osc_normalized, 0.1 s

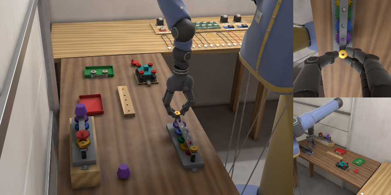R 501 43 94, 0 0 -100, 100 -4 0, 17, tips 0 -21 177, 15 19 179, -15 18 178. Base. Camera 884 1310 915, -17 -85 -50, -98 18 2

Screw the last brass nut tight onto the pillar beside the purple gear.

[0.000, 0.000, 0.000, 0.001, -0.001, -0.289, 0.82, 0.000, 0.013, -0.001, 0.000, -0.012, -0.007, 0.000, 0.028, -0.001, 0.000, 0.000, 0.000]
